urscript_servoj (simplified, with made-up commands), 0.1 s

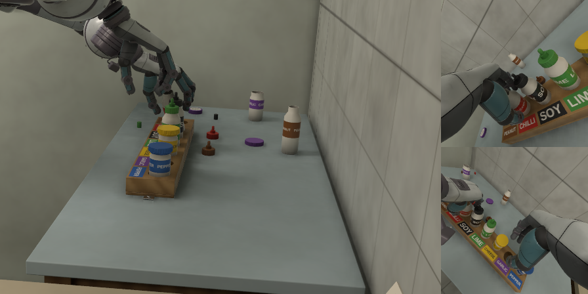R joints 124 33 -99 128 57 -71 78, 578 70 217, 0 0 -100, 90 44 0, 46, tips 21 24 153, 34 91 155, 9 91 155. L joints 68 67 -60 140 14 -98 72, 578 322 115, 16 33 -93, -94 -24 -24, 60, tips 21 -18 153, 34 -98 155, 9 -98 154. Torso joints 454. Base. Camera 1040 -1432 554, -17 94 -29, 98 20 7
right: servoj([2.1726, 0.5700, -1.7223, 2.2427, 0.9900, -1.2416, 1.3560])
right: rq_move(156)
right: set_thumb([0.021, 0.024, 0.153])
right: set_index([0.034, 0.091, 0.155])
right: set_middle([0.009, 0.091, 0.155])
left: servoj([1.1868, 1.1622, -1.0462, 2.4383, 0.2507, -1.7152, 1.2578])
left: rq_move(126)
left: set_thumb([0.021, -0.018, 0.153])
left: set_index([0.034, -0.098, 0.155])
left: set_middle([0.009, -0.098, 0.154])
set_torso([0.454])
set_base([0.000, 0.000, 0.0000])

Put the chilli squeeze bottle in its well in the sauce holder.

right: servoj([2.1721, 0.5712, -1.7223, 2.2423, 0.9900, -1.2404, 1.3549])
right: rq_move(157)
right: set_index([0.034, 0.090, 0.155])
left: servoj([1.1859, 1.1608, -1.0464, 2.4367, 0.2496, -1.7181, 1.2605])
left: rq_move(128)
left: set_thumb([0.021, -0.019, 0.153])
left: set_index([0.034, -0.097, 0.155])
left: set_middle([0.009, -0.097, 0.154])
set_base([0.000, 0.000, 0.0001])
